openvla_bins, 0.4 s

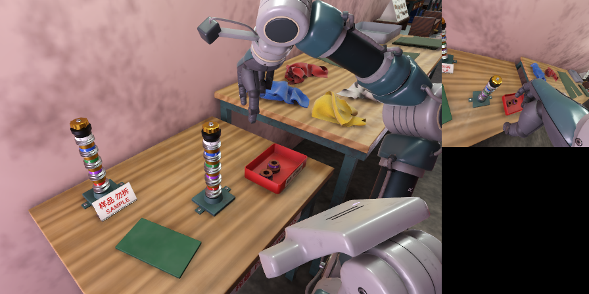R 55 -82 555, 0 82 57, -15 -56 81, 42, tips 15 8 124, 14 86 126, 7 44 74, -10 41 65, -22 39 60. Camera 619, -1 -83 -56

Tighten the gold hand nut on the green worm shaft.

128 129 127 128 128 128 110 128 128 128 128 128 128 128 128 128 128 128 129 128 128 128
